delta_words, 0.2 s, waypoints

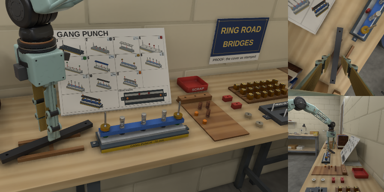R -250 470 645, 0 100 0, 67 0 -74, 48. Camera 533, 3 48 88, 100 -6 0

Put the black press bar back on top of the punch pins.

R down 17
